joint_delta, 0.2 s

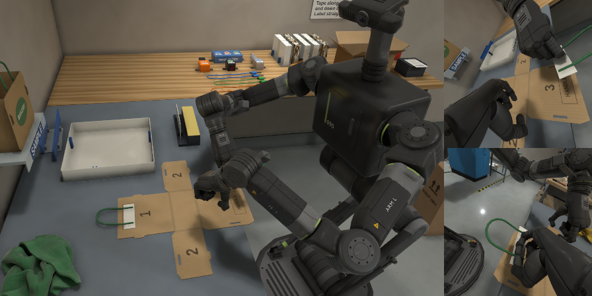R joints 53 35 -41 108 91 -89 -18, 387 -83 93, -26 5 -96, 14 99 1, 0, tips 18 37 106, 22 52 107, 7 45 63, -10 43 56, -22 42 51. L joints 63 25 -48 95 71 -81 -15, 507 38 98, 0 0 -100, -36 93 0, 18, tips 16 -23 106, 17 -70 107, 6 -44 75, -10 -40 66, -22 -39 60. Torso joints 241. Base. Camera 790 703 799, -33 -74 -58, -93 37 5

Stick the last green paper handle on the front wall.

R450484472484450547465500t500505497i499495496m500500500r500500500l500500500 L465472475453467549462501t500500500i500500500m499500500r500500500l500500500 B500500500
